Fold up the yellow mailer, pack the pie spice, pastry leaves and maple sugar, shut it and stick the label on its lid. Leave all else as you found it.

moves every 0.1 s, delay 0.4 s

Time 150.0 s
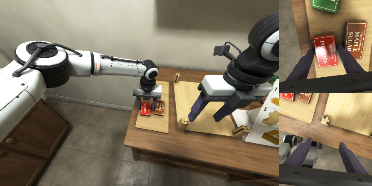C549 R554584295500600500600500500076e623513266 L508631335500600500599500488068e445536304 E500549

hold
hold
hold
hold
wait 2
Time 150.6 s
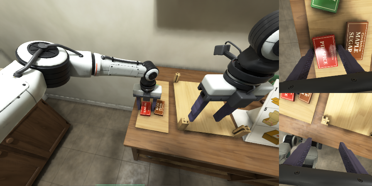C549 R554584295500600500600500500076e623513266 L508631335500600500599500488058e445536304 E500549

hold
L500494500
L500486500
L497472498
R499501502 L491461494
R491505511502503500500 L476459485500499500500e467467497
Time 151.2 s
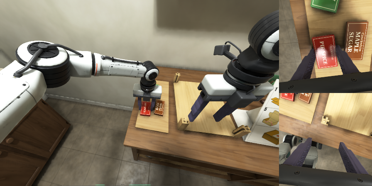C549 R554584295500600500600500500076e623513266 L508631335500600500599500488055e445536304 E500549

R483510522503506500500 L462463476500497500500
R476514531504508499500 L453469471499497500500
R472516535505509499500 L449473469498497501500
R471517537506509500500 L448475468498497501500e447478479
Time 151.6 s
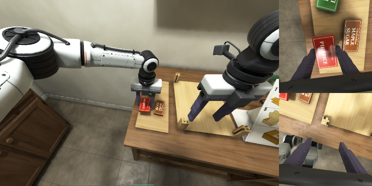C549 R553585296500600500600500500076e622513266 L505618333500600501599500488055e441530304 E500549

R472518538507509500500 L449474467e448480474
R474522537507509500500 L449474467499497501500e447485469
R476526535507507500500 L448475468499497501500e448489464
R481532532506504500500 L448475468499497501500e449493458
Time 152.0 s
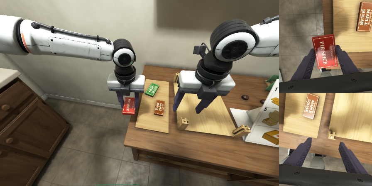C549 R541592312502600507599499486076e609512281 L482603319501600501600500493055e413514296 E500549

R487536529505502500500 L449476468498497501500e452499455
R491535524504500500500 L455479471498497501500e459504457
R493529518504500499500 L463482477e468506462
R496517510 L478490487499499501500
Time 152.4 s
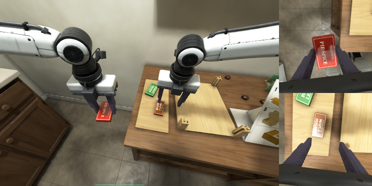C549 R532602325504599515597499476076e599514290 L462593307501600501600499497055e395510285 E500549

hold
hold
L501500500
hold
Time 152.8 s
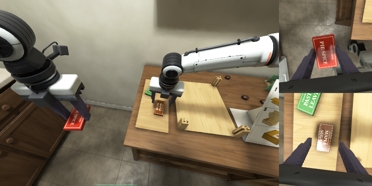C549 R528616334506598519597499475076e590521297 L445584295501600501600499500055e377511266 E500549

hold
R501517504
R501533506500501500500e492516506
R501533505
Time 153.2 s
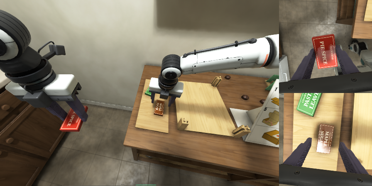C549 R528616335505598520597500475076e589522297 L444584295500600500600500500055e376511264 E500549

R501523504
R501516502
R500511501
hold
